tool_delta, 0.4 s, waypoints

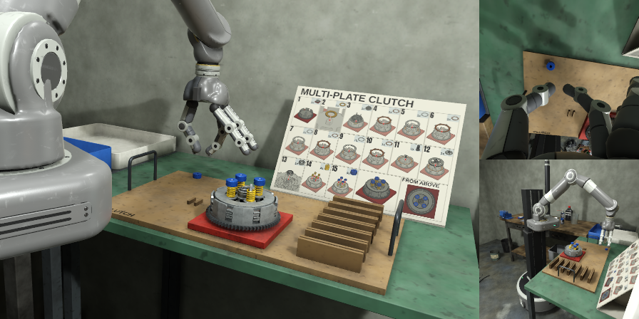R -74 253 1075, 0 100 -1, 94 -1 -33, 13, tips 0 -19 176, 30 125 157, 0 17 178, -30 124 157. Camera 360, 2 25 97, 100 -7 0

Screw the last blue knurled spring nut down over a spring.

R524479535500502472501t500500500i500501500m500500500r500500500
